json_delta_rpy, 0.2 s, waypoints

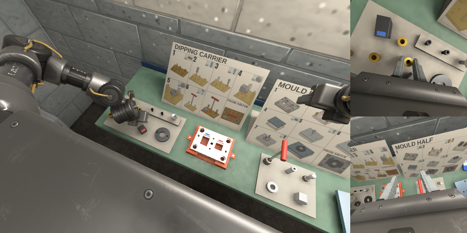R 510 -200 364, 57 3 -82, 6 -100 0, 60. L 425 352 40, 42 9 -90, 23 -97 1, 22. Base. Head 25 58. Camera 113 29 731, 48 22 -85, 42 -91 0

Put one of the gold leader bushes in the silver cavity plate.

{"right": {"position": {"x": -0.3, "y": 0.1, "z": 0.3}}, "left": {"position": {"x": -0.3, "y": -1.2, "z": 17.8}, "rotation": {"roll": 0.0, "pitch": 0.0, "yaw": -0.5}, "grip": 0.10}, "base": {"forward": 0.1, "left": 0.0, "turn_left": 0.0}, "head": {"pan": -0.1, "tilt": 0.0}}
